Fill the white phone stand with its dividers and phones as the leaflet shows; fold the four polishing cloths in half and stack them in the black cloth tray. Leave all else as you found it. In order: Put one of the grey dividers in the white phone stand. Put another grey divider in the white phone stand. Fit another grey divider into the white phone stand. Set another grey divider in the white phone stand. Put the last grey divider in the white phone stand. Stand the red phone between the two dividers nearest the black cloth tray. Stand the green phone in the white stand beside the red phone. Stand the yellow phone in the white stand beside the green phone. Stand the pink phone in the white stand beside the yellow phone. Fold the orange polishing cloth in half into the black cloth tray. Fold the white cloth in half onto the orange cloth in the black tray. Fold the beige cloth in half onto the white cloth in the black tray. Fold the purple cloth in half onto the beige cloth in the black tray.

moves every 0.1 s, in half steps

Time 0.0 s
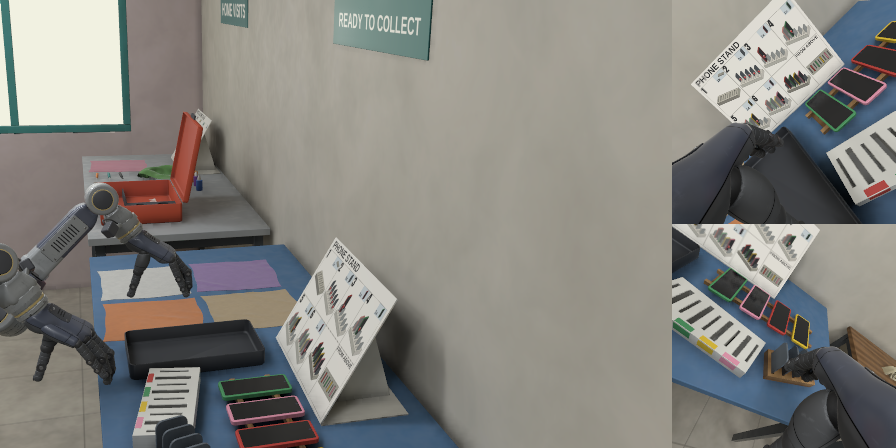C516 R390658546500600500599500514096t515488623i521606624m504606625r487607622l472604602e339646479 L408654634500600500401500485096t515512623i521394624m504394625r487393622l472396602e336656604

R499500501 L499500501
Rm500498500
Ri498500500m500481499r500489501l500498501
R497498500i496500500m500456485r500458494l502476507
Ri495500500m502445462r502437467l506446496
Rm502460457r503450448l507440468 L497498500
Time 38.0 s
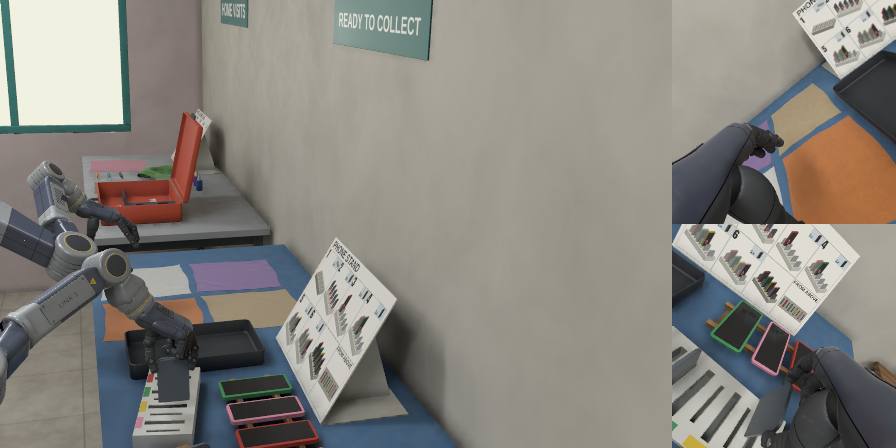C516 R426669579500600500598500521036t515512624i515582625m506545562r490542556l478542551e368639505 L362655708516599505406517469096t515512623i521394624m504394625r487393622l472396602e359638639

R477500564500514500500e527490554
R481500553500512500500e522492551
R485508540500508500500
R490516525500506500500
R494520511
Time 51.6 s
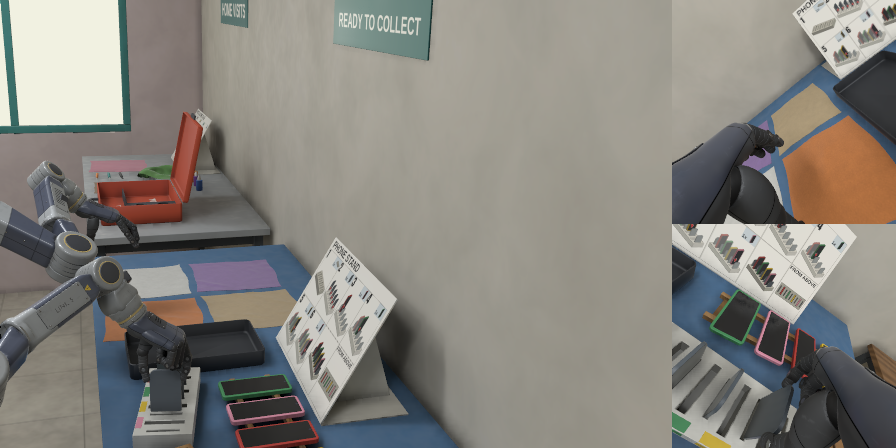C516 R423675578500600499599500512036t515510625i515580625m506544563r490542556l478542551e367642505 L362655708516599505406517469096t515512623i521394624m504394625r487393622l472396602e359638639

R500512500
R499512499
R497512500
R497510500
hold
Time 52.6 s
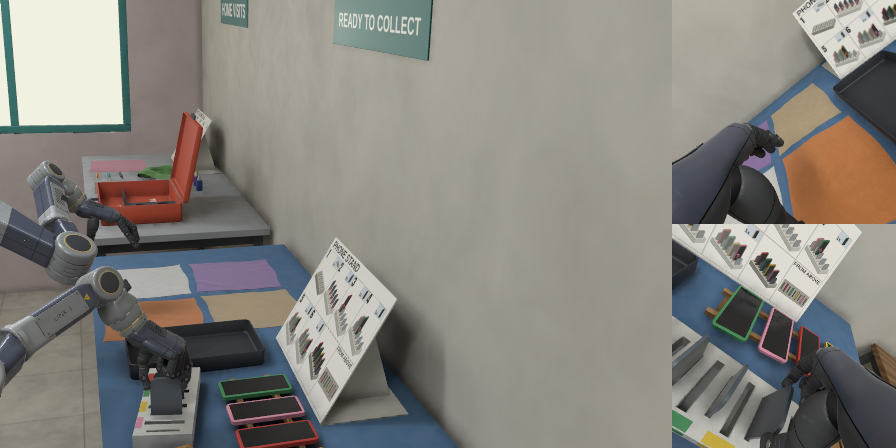C516 R423680578500600500599500512037t515510625i515580625m506544563r490542556l478542551e365644505 L362655708516599505406517469096t515512623i521394624m504394625r487393622l472396602e359638639

R497516500
R499516499
R499514499e499500499
R499512499
R499508499
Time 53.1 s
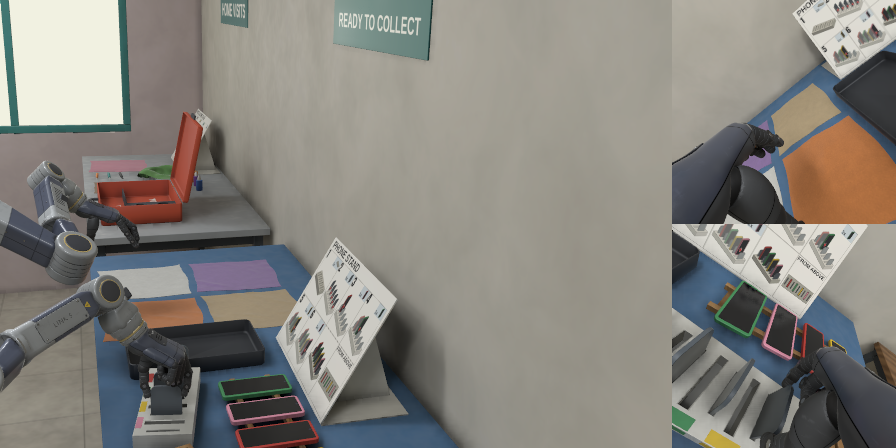C516 R423684578500600500599500512037t515510625i515580625m506544563r490542556l478542551e364645504 L362655708516599505406517469096t515512623i521394624m504394625r487393622l472396602e359638639

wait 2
Rt501514499i502487499r500501500
Rt500505500i500495500
Rt500499500i500501500r500499500
Rt500498500i500502500r500499500
Rt500497500i500503500
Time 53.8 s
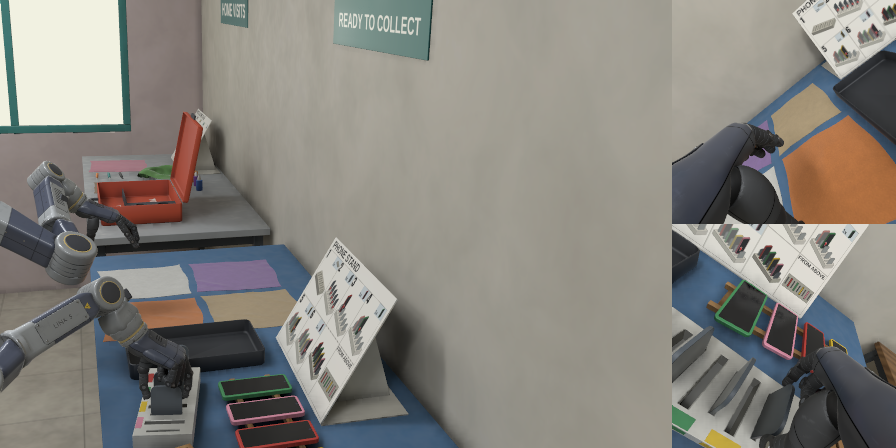C516 R423684578500600500599500512040t515508625i515582625m506544563r490541556l478542551e364646504 L363655708516599505406517469096t515512623i521394624m504394625r487393622l472396602e359638639

R497500500t500496500i500504500
Rt500490500i500512500m500499505r500499502l501498502
Rt500493500m500500506r500499506l501498505
Rm500500506r500499505l500499504
Rm500500506l500499503
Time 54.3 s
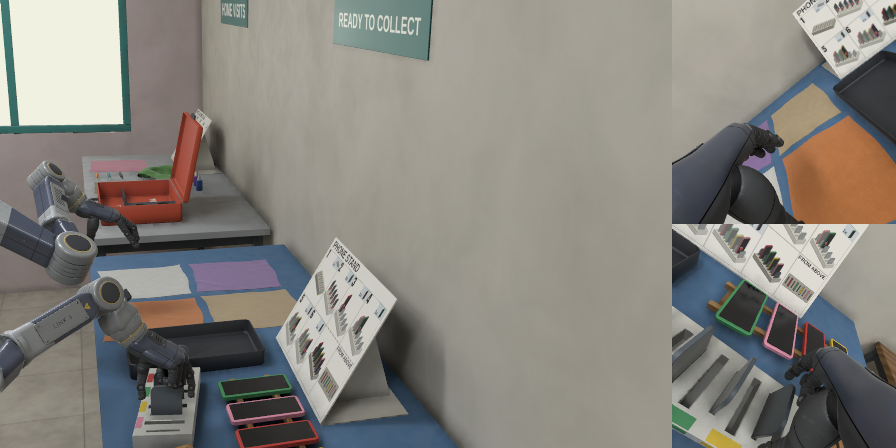C516 R423685578500600500599500512054t515500625i515594626m506544569r490540561l478540555e364646504 L362655708516599505406517469096t515512623i521394624m504394625r487393622l472396602e359638639

Rm500500505r500501504l500500503
Rm500500504r500500504
Rr500501503l500500503
Rr500500502
hold
Rl501500501
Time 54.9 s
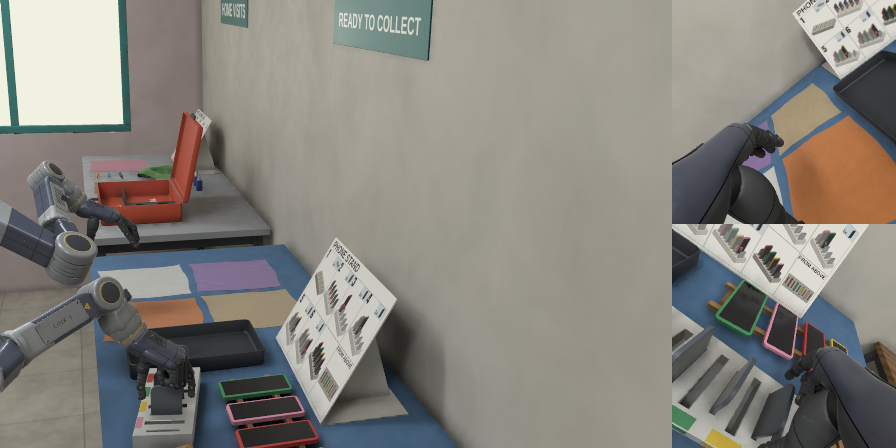C516 R423684578500600500599500512054t515500625i515594626m506544574r490541566l478539559e364646504 L362655708516599505406517469096t515512623i521394624m504394625r487393622l472396602e359638639

R499496499
R499488499
R497476500
R497466500
R499458499
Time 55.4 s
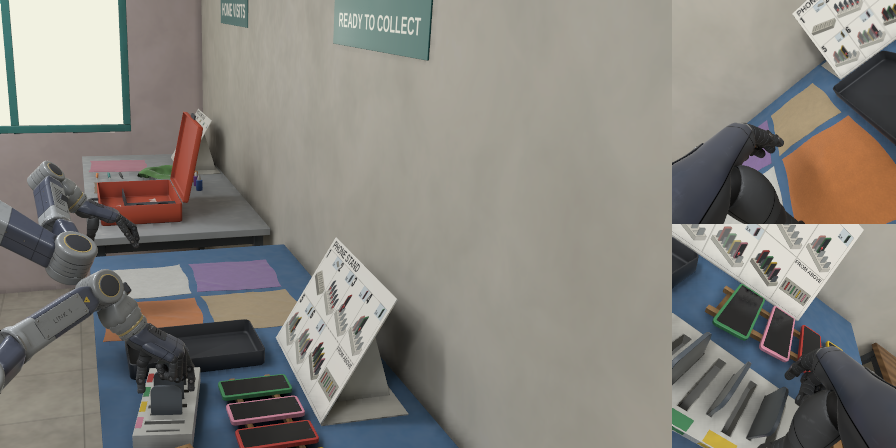C516 R423680578500600500599500512054t515500625i515594626m506544574r490541566l479539560e365644504 L362655708516599505406517469096t515512623i521394624m504394625r487393622l472396602e359638639

R502448496
R505448485500496500500e512472489
R518464457500490500500e497476467
R527482435500486500500
R532494425500484500500
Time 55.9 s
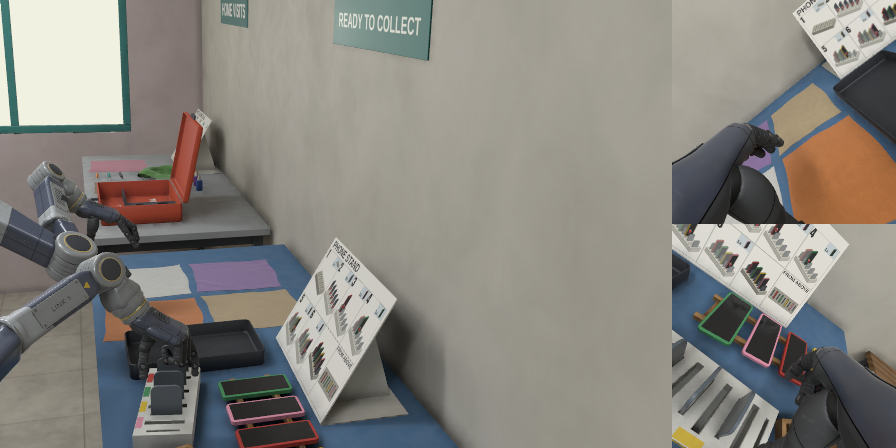C516 R427670570500600500598500519054t515500625i515594626m506544574r490541566l479539560e365639498 L362655708516599505406517469096t515512623i521394624m504394625r487393622l472396602e359638639

R535498422500484500500
R533498421500484500500
R532498422500482500500e476488462
R533498424500482500500e480486467
R533500424500484500500e484488474
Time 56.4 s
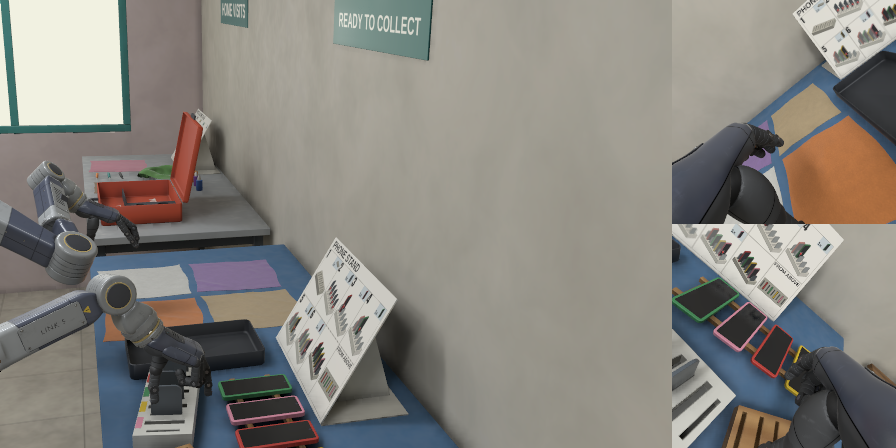C516 R437669549500600500594500534054t515500625i515594626m506544574r490541566l479539560e358637487 L362655708516599505406517469096t515512623i521394624m504394625r487393622l472396602e359638639

R533500424500484500500
R532498422499484499500
R532498422499482499500
R532502425500482500500
R530510432500484500500
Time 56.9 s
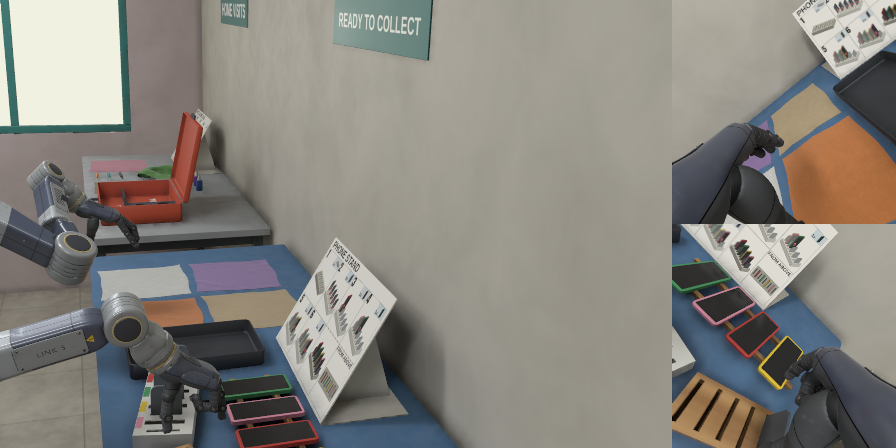C516 R446670528500600500587500549054t515500625i515594626m506544574r490541566l479539560e355635483 L362655708516599505406517469096t515512623i521394624m504394625r487393622l472396602e359638639

R524522446499488499500
R511538471499494499500e500506503
R500548492
R499544499
R499536501
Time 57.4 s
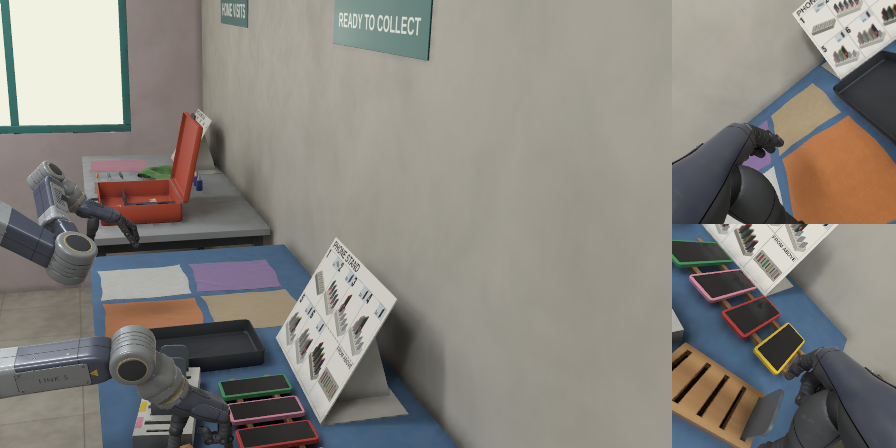C516 R450680520500600500584500554054t515500625i515594626m506544574r490541566l479539560e355637485 L362655708516599505406517469096t515512623i521394624m504394625r487393622l472396602e359638639

R499526501
R497516500
R497506500
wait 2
Rt500504500i500496500
hold
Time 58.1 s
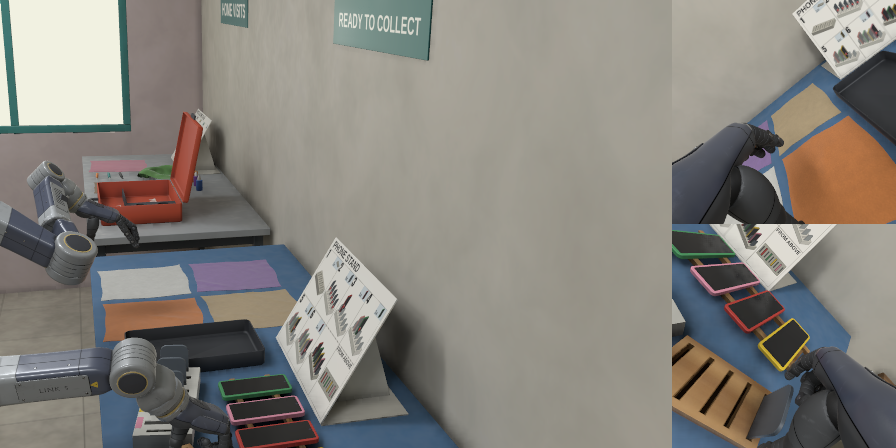C516 R450684520500600500584500554053t515500625i515593626m506544574r490541566l479539560e355639486 L362655708516599505406517469096t515512623i521394624m504394625r487393622l472396602e359638639

Rt500504500i500496500
Rt500504500i500496500
Rt500504500i500496500
Rt500504500i500496500
Rt500504500i500495500
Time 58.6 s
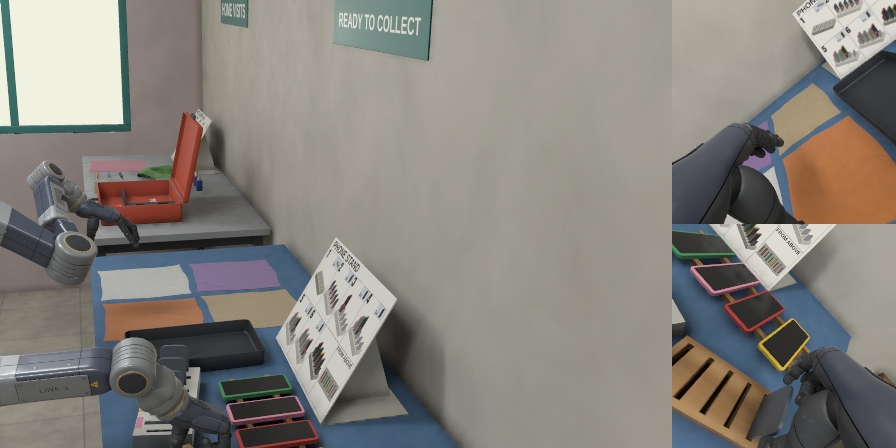C516 R450684520500600500584500554042t515507625i515586625m506544574r490541566l479539560e355639486 L362655708516599505406517469096t515512623i521394624m504394625r487393622l472396602e359638639

hold
Rt500503500i500495500
Rt500503500i500495500
Rt500499500i500499500
Rt500506500i500494500m500500499r500500499l500500499
Rt501513499i501488499m500500497r500500497l500500497
Rt501518498i501483498
Ri502484498m500500497r500500497l501500497
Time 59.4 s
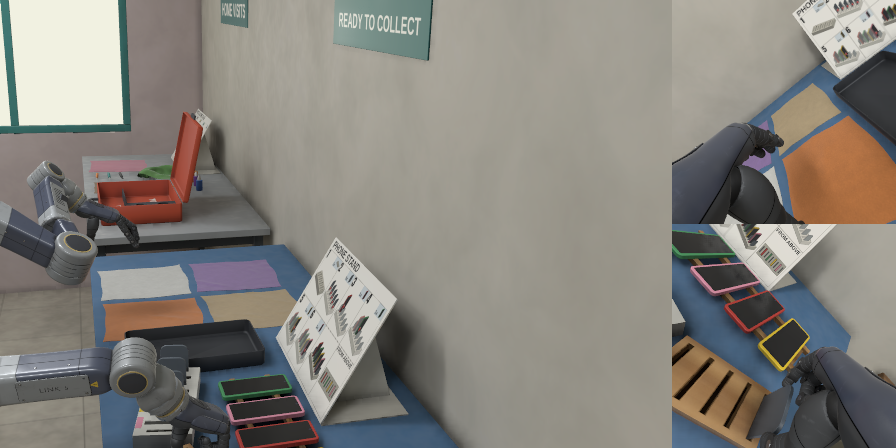C516 R450684520500600500584500554036t515511624i515581626m506544572r490540564l479539557e355639486 L362655708516599505406517469096t515512623i521394624m504394625r487393622l472396602e359638639

Rt501519498i502481497m500500497r500500497l501501498
Rt501518498m500500497l501501498
Rm500500497r500500497l500500498
Rm500500497l500500498
R497496500m500500497r500501497l500500498
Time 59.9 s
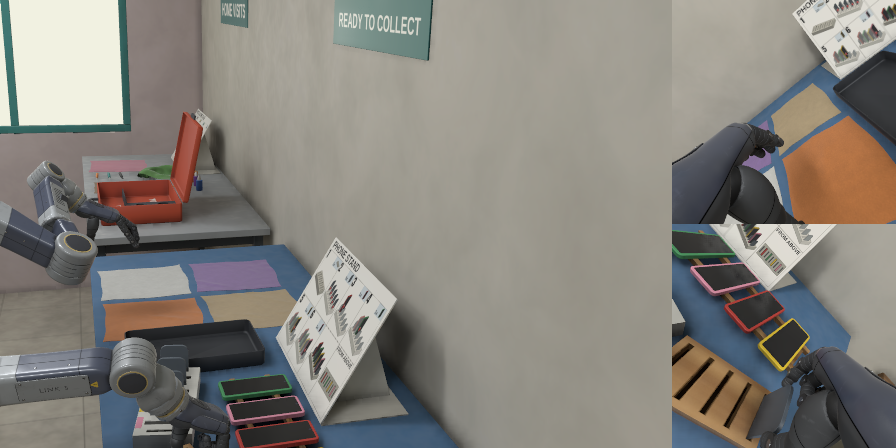C516 R450684520500600500584500554036t515511624i515580625m506544567r490540560l479540554e355639486 L362655708516599505406517469096t515512623i521394624m504394625r487393622l472396602e359638639

R497488500
R499478501m500500497r500501498l500501498
R499470501
R499462501m500501498r499501498
R497452503
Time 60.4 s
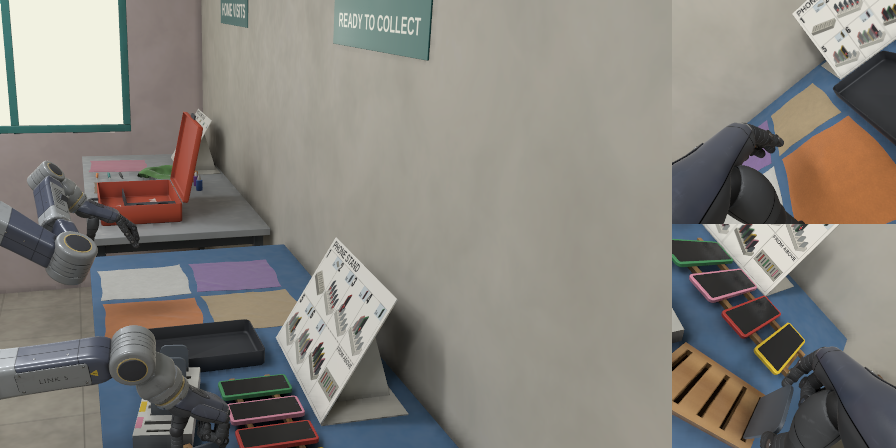C516 R450678520500600500584500554036t515511624i515580625m506544563r490542557l478541551e355637485 L362655708516599505406517469096t515512623i521394624m504394625r487393622l472396602e359638639

R491448511500504500500e503476489
R479462533500510500500e496484487
R466478552500516500500
R459492565501518501500
R459498567501520501500
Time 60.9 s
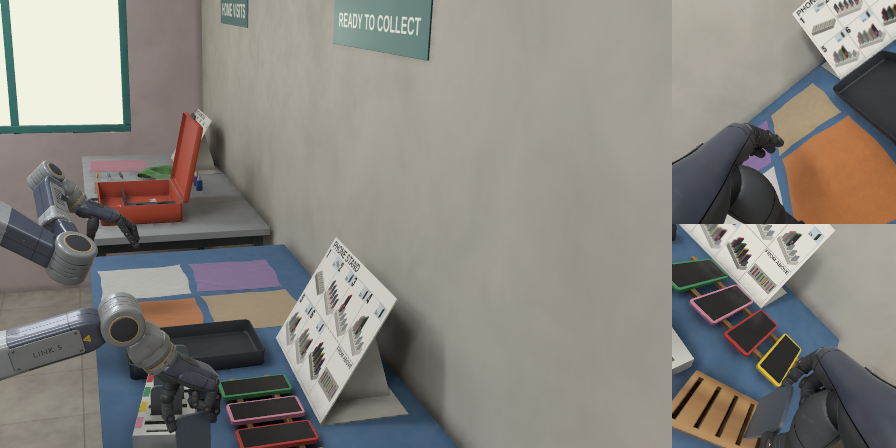C516 R444669531500600500590500544036t515511624i515580625m506545563r490542556l478541551e354635482 L362655708516599505406517469096t515512623i521394624m504394625r487393622l472396602e359638639

R460498569500520500500
R459498567500520500500
R459500567500522500500e511506515
R459500567500522500500e518502519
R462500565500520500500
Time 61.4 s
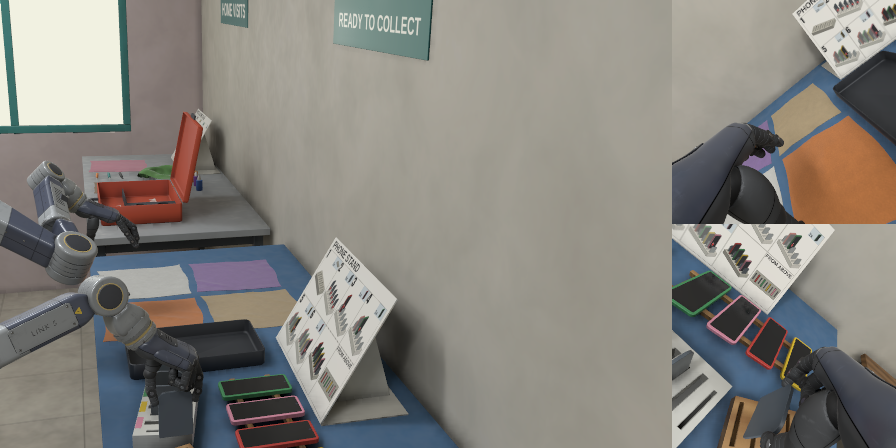C516 R433669549500600499597500526036t515511624i515580625m506545563r490542556l478541551e356638486 L362655708516599505406517469096t515512623i521394624m504394625r487393622l472396602e359638639

R463500561501518501500
R466500552501516501500
R472502544500514500500
R480510532500510500500
R488518519500506500500
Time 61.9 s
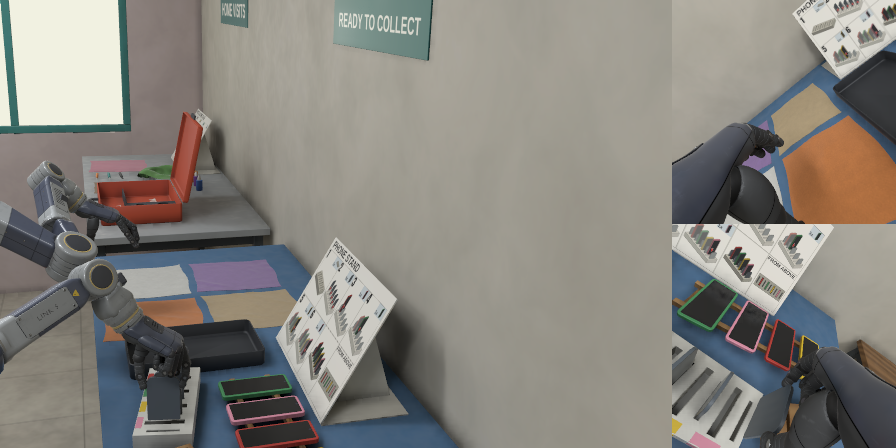C516 R425670562500600500599500512036t515511624i515580625m506545563r490542556l478541551e361640494 L362655708516599505406517469096t515512623i521394624m504394625r487393622l472396602e359638639

R492518510
R496514501
hold
hold
R500504500e500496497
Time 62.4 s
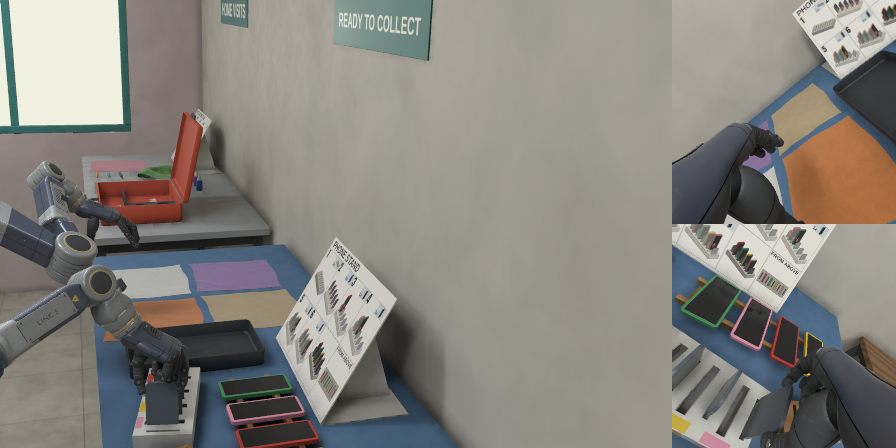C516 R424673563500600500599500511036t515511624i515580625m506545563r490542556l478541551e360642494 L362655708516599505406517469096t515512623i521394624m504394625r487393622l472396602e359638639

R500508500e500498497
R499510499499500499500
R499512499
R497512500
R497512500
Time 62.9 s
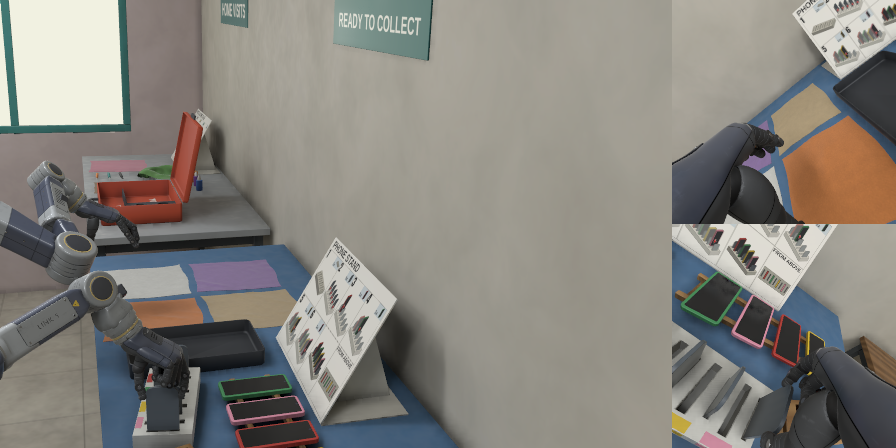C516 R425677563500600499599500511036t515511624i515580625m506545563r490542556l478541551e359643494 L362655708516599505406517469096t515512623i521394624m504394625r487393622l472396602e359638639

R499510499
R499508499
R497506500
hold
hold
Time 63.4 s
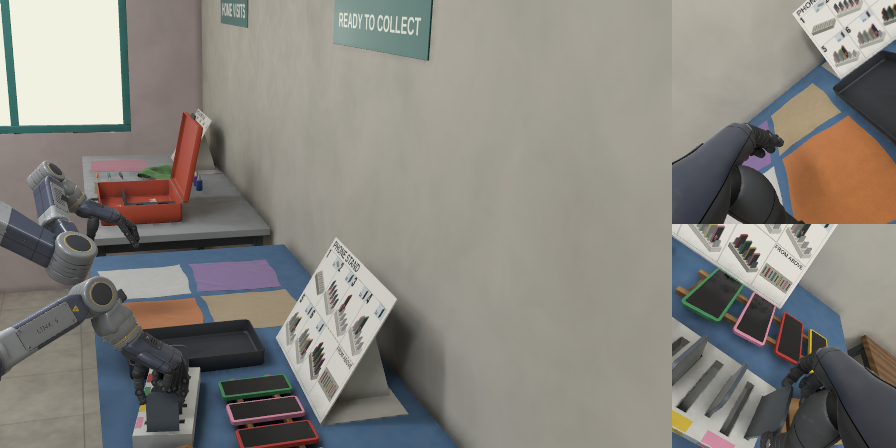C516 R424679563500600499599500511036t515511624i515580625m506545563r490542556l478541551e359644494 L362655708516599505406517469096t515512623i521394624m504394625r487393622l472396602e359638639

hold
R500506500
R500512500
R497516500
R497516500
R499514499
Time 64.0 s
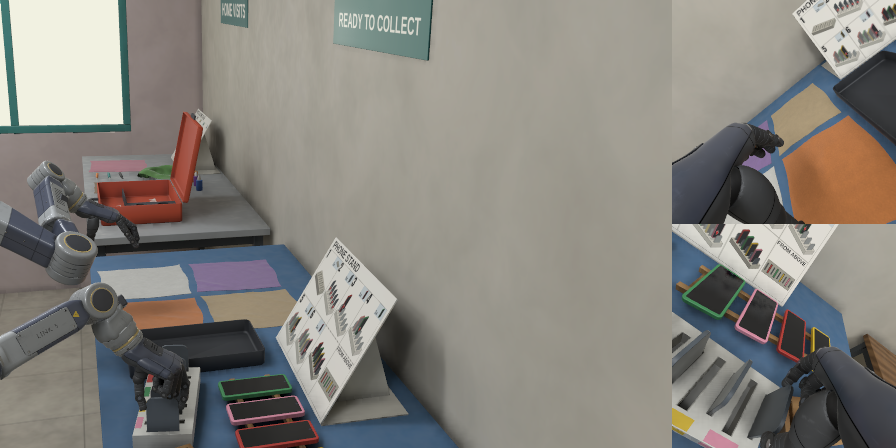C516 R425682563500600499599500511036t515511624i515580625m506545563r490542556l478541551e358646495 L362655708516599505406517469096t515512623i521394624m504394625r487393622l472396602e359638639

R499512499
hold
R497502500
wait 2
Rt502514499i501486499r500501500l500501500
Rt500505500i500495500l500501500
Rt500499500i500501500r500499500l500499500
Rt500498500i500502500r500499500l500499500
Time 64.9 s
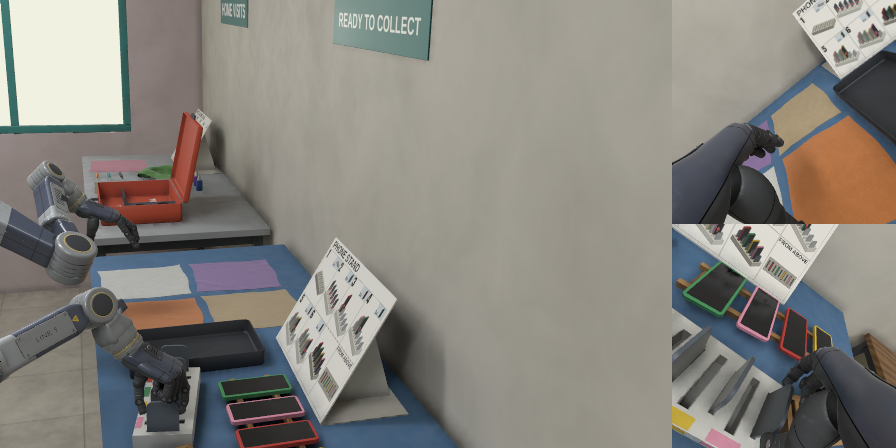C516 R424684563500600499599500511039t515510625i515582626m506545563r490542556l478541551e357647495 L362655708516599505406517469096t515512623i521394624m504394625r487393622l472396602e359638639

Rt500497500i500503500
Rt500496500i500503500
Rt500489500i500512500m500499505r500499504l500500503
Rt500490500i500512500m500499506r500499503l501499503
Rm500500506r500499507l501499506
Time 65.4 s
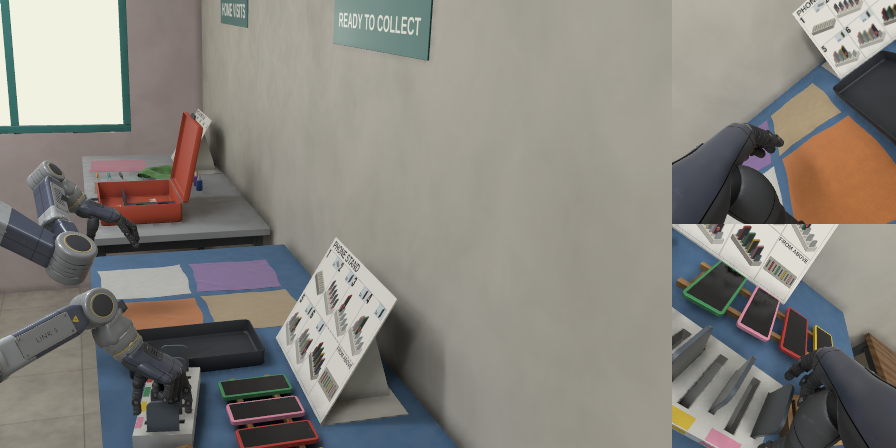C516 R424684563500600499599500511056t515499625i515595626m506544568r490541559l478540554e357647495 L362655708516599505406517469096t515512623i521394624m504394625r487393622l472396602e359638639

Rm500500506
Rm500500505r500500504l501499504
Rr500500502
Rm500500502r500500502
Rl500500501
hold
R500498500
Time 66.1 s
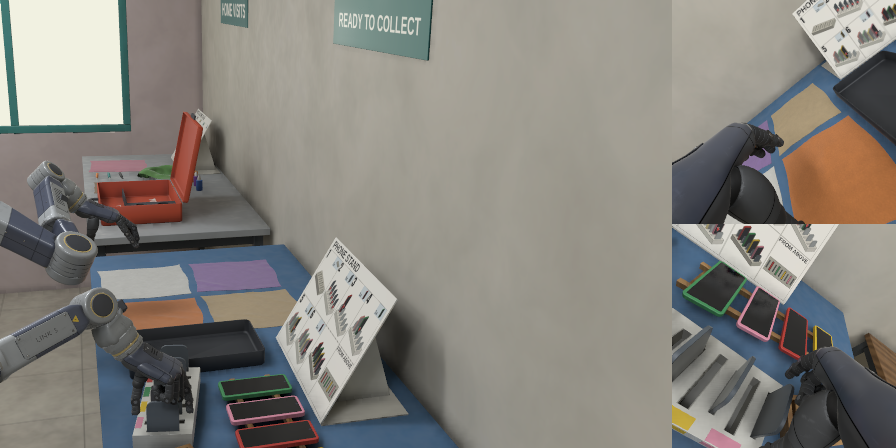C516 R425684563500600499599500511057t515497625i515596626m506544574r490540566l478539559e357647495 L362655708516599505406517469096t515512623i521394624m504394625r487393622l472396602e359638639

R500490500
R497478500e509486498
R497468500e511482498
R497460500e514480498
R499450501e516478496
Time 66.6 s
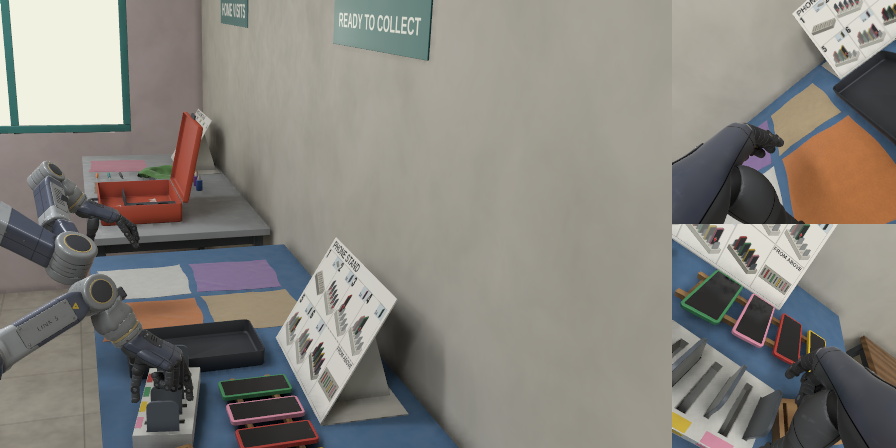C516 R425676563500600499599500511057t515497625i515596626m506544574r490540566l478539559e359643494 L362655708516599505406517469096t515512623i521394624m504394625r487393622l472396602e359638639

R496446501501494501500e514476495
R493458501504482504500e503480489
R490474501505474506500
R489486502505470506500
R488492505505468506500
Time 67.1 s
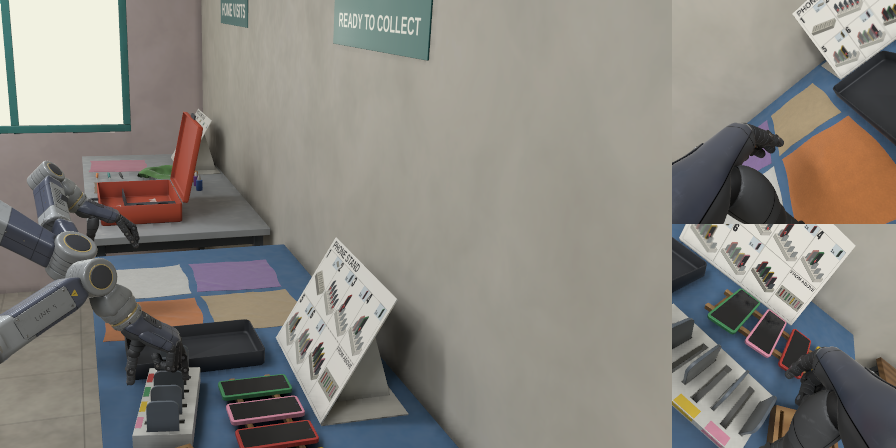C516 R422668564496600503595503531057t515497625i515596626m506544574r490540566l478539559e360639491 L362655708516599505406517469096t515512623i521394624m504394625r487393622l472396602e359638639

R490492504505468506500
R490494504507468507500
R489496502507468507500
R489496502505468506500
R487498504505468506500e500494494
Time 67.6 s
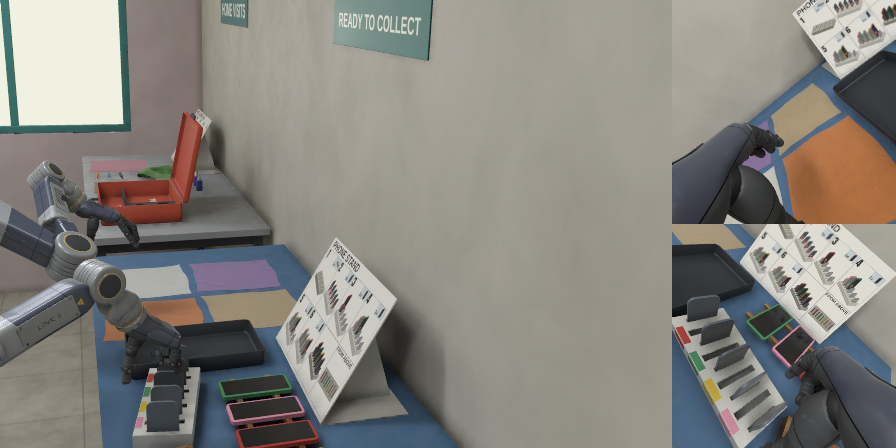C516 R420667566488599505581506559057t515497625i515596626m506544574r490540566l478539559e358639489 L362655708516599505406517469096t515512623i521394624m504394625r487393622l472396602e359638639

R488498505507468507500
R490498504507468507500
R488498505505468506500
R488500505505468506500
R488498505505468506500
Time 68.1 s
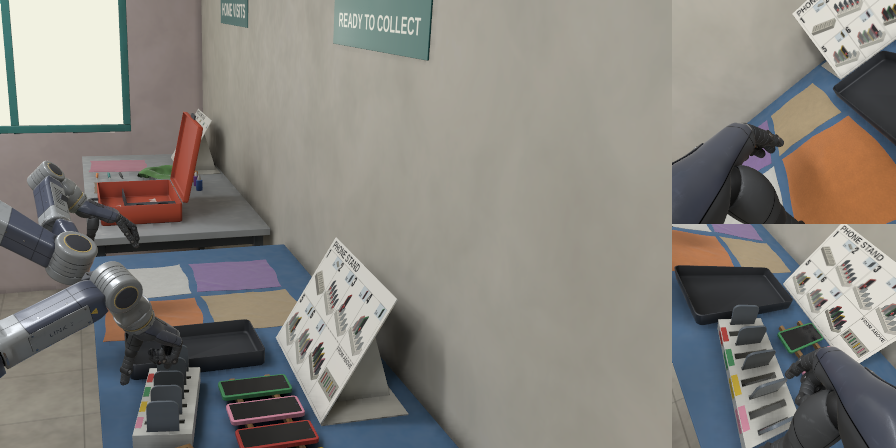C516 R417666567480598506559507581057t515497625i515596626m506544574r490540566l478539559e360638490 L362655708516599505406517469096t515512623i521394624m504394625r487393622l472396602e359638639

R487498504505468506500
R487498504507468507500
R488498505507468507500
R488500505505468506500e519488515
R490498504505470506500
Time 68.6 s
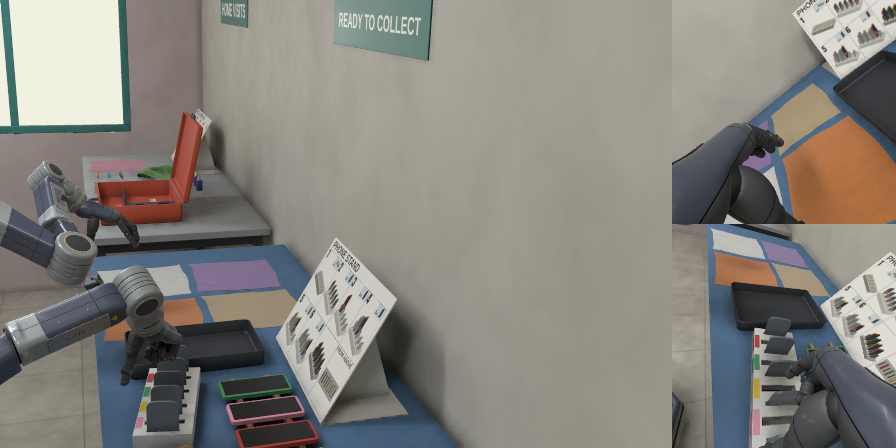C516 R413666568472596504531504595057t515497625i515596626m506544574r490540566l478539559e363637494 L363655708516599505406517469096t515512623i521394624m504394625r487393622l472396602e359638639

R488498505505470506500
R488498505505472506500
R490500504504474504500
R493500504504478504500
R494498503501484504500
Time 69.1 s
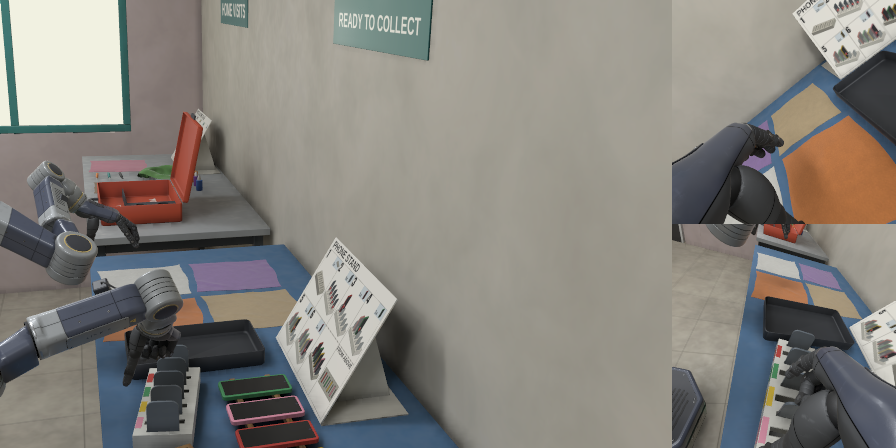C516 R411666569467594502507501600057t515497625i515596626m506544574r490540566l478539559e368635500 L362655708516599505406517469096t515512623i521394624m504394625r487393622l472396602e359638639

R494498503500488503500
R494498500501490501500
hold
R497500500
R499500501500500500500
hold
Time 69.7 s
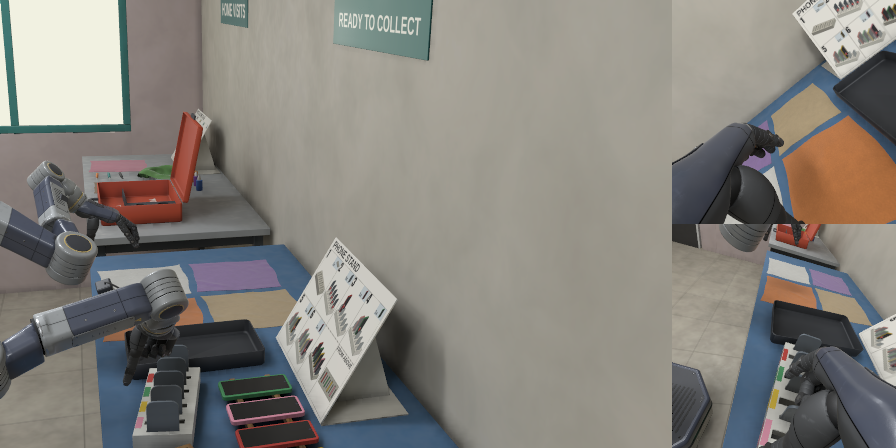C516 R411666570466594500501500600057t515497625i515596626m506544574r490540566l478539559e369634502 L362655708516599505406517469096t515512623i521394624m504394625r487393622l472396602e359638639

hold
Le481532506
Le461564514
L497500500e451572520
L497500500500498497500e448568523
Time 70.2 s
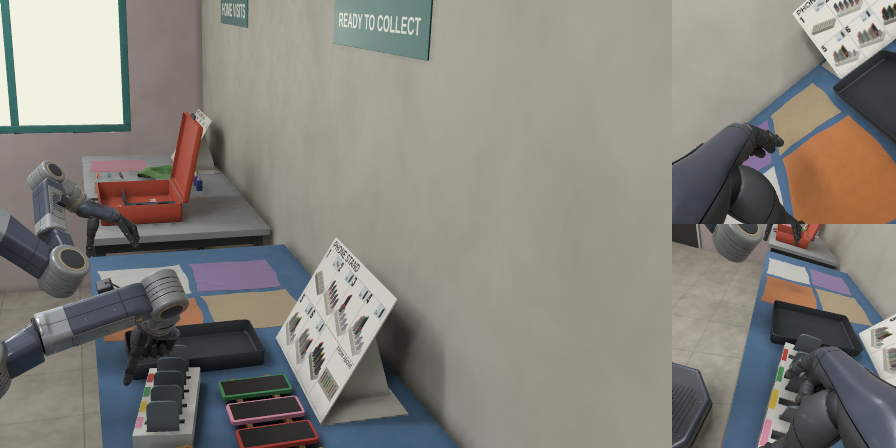C516 R411666570466594500501500600057t515497625i515596626m506544574r490540566l478539559e369634502 L362654708516599506406517469096t515512623i521394624m504394625r487393622l472396602e353649642

Le444562524
Le444554527
Le444546527
Le442542528
Le442536528
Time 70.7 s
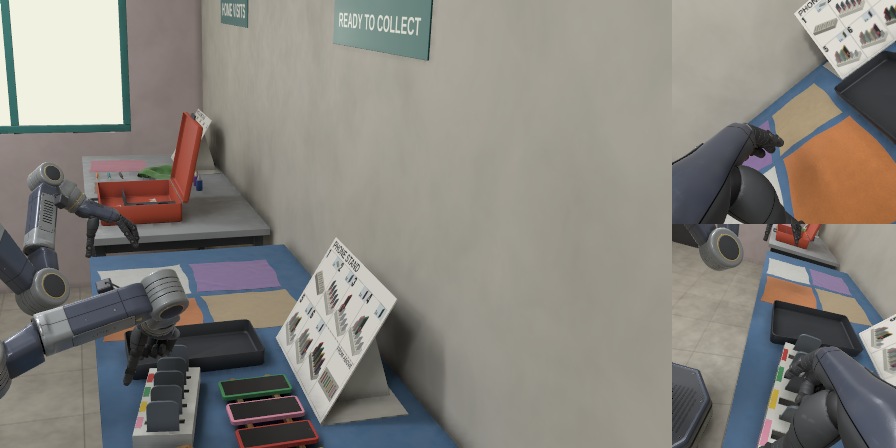C516 R411666570466594500501500600057t515497625i515596626m506544574r490540566l478539559e369634502 L362654708516598506407517468096t515512623i521394624m504394625r487393622l472396602e337663649

Le445530529
Le445526529
L499500501500500500500e446522527
Le449516527
Le451514526
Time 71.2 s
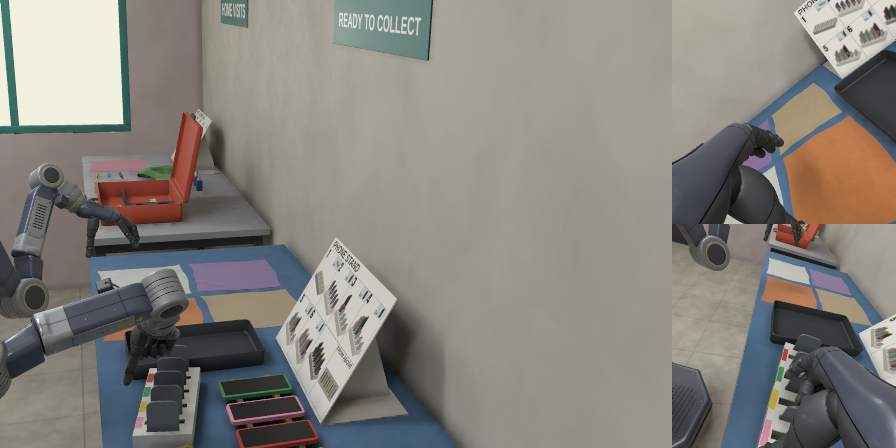C516 R411666570466594500501500600057t515497625i515596626m506544574r490540566l478539559e369634502 L363655708516599506407517469096t515512623i521394624m504394625r487393622l472396602e322670657

Le452512525
hold
hold
hold
L499498499
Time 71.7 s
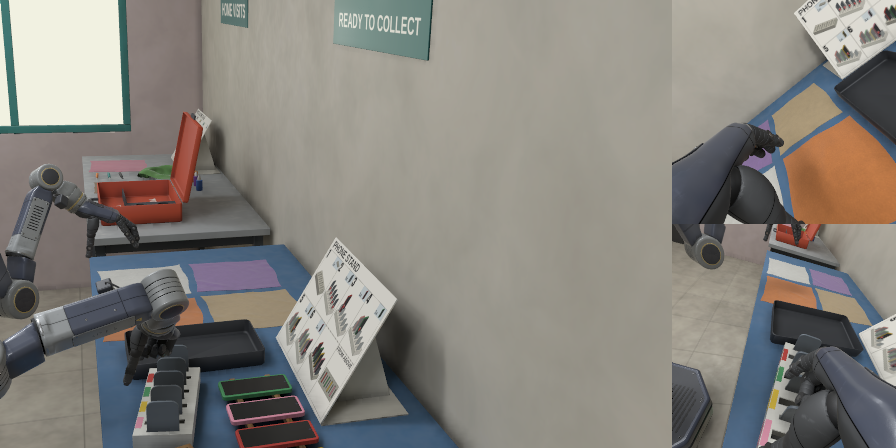C516 R411666570466594500501500600057t515497625i515596626m506544574r490540566l478539559e369634502 L363655708516598506407517468096t515512623i521394624m504394625r487393622l472396602e316672660

B502498502
B507492506
B515484511
B523476517
B530470522
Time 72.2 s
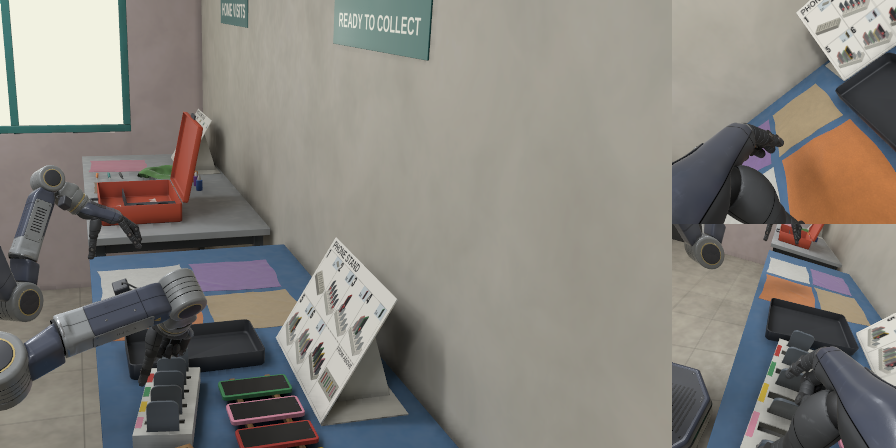C516 R419666568466594498497501600057t515497625i515596626m506544574r490540566l478539559e379634499 L366654705516598506408517465096t515512623i521394624m504394625r487393622l472396602e321672656

L502500496 B535464526
B539460529
B543457532
B546455534
B547453535
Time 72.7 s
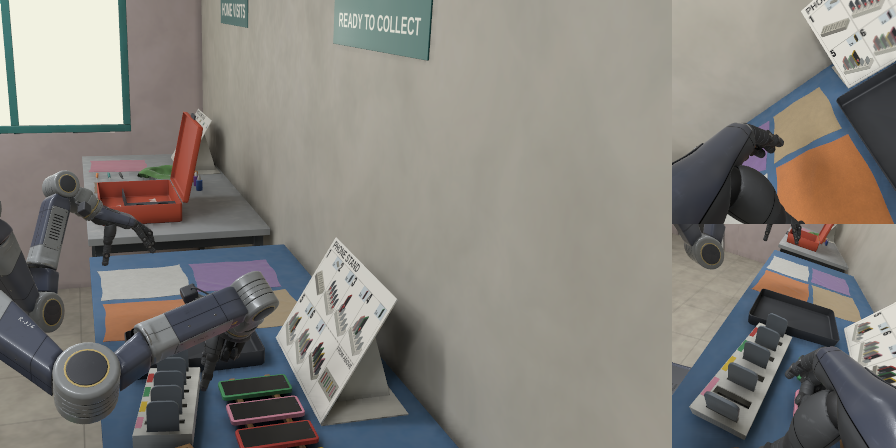C516 R447666566466594495485500599057t515497625i515596626m506544574r490540566l478539559e413634493 L378654695515598508413517454096t515512623i521394624m504394625r487393622l472396602e338672642

B546454535
B544455533
B541458531
B537462528
B532468524
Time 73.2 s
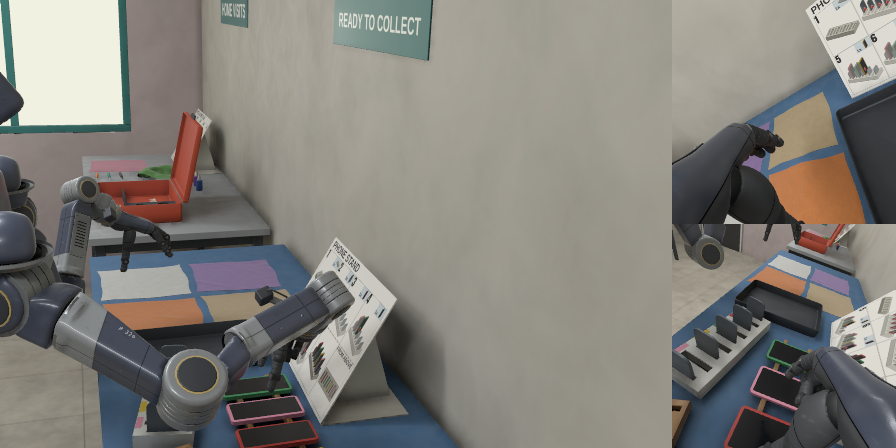C516 R475666567467594491473500596057t515497625i515596626m506544574r490540566l478539559e451634491 L390654687514598510419517444096t515512623i521394624m504394625r487393622l472396602e357672629

B526473520
B519480515
R494498500 B512488509
B505495504
hold
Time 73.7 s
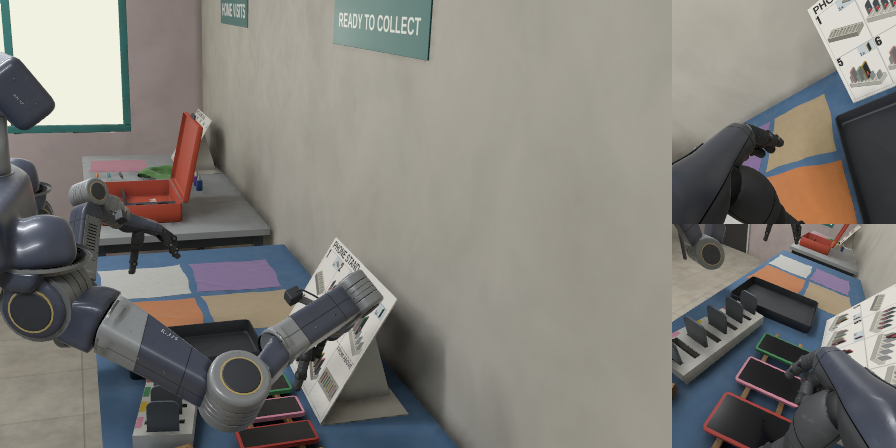C516 R484666569467594489469500595057t515497625i515596626m506544574r490540566l478539559e466634491 L394654685514598511421517441096t515512623i521394624m504394625r487393622l472396602e365672625

hold
hold
hold
hold
hold
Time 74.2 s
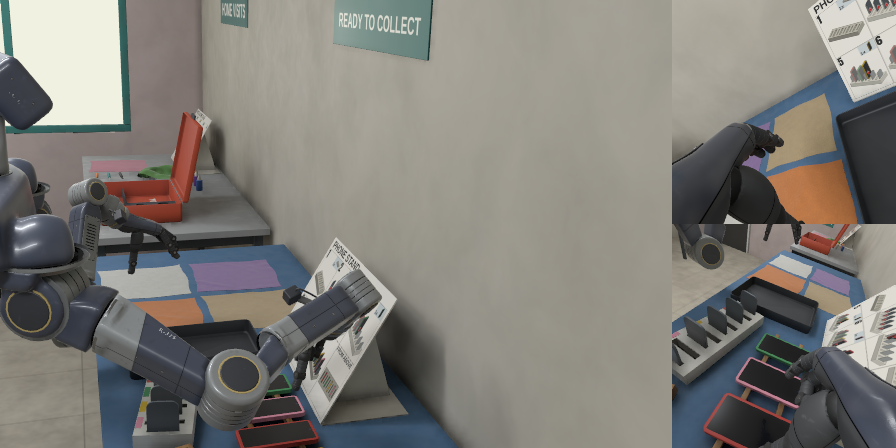C516 R483666569467594489470500595057t515497625i515596626m506544574r490540566l478539559e465634491 L394655685514599511421517441096t515512623i521394624m504394625r487393622l472396602e365672625

hold
R497506500
R499516499
R499524499
R499526499
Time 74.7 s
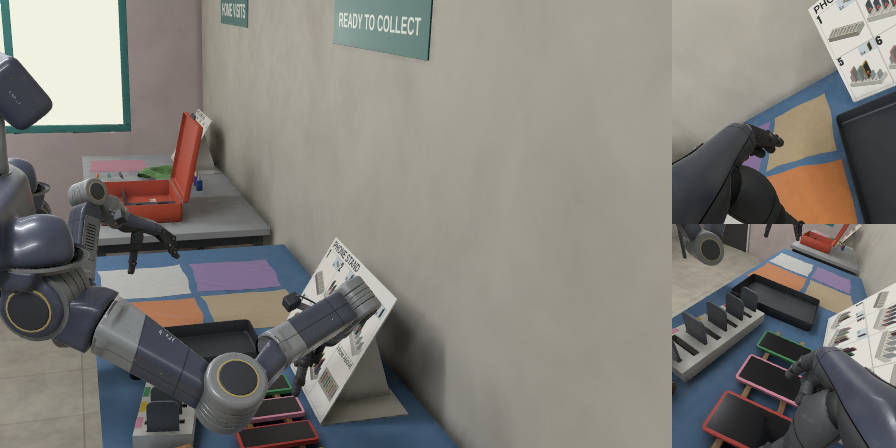C516 R483670569467594489470500595057t515497625i515596626m506544574r490540566l478539559e465636491 L394655685514598511421517441096t515512623i521394624m504394625r487393622l472396602e365672625

R497532500
R496538501
R497542500
R497546500
R497550500
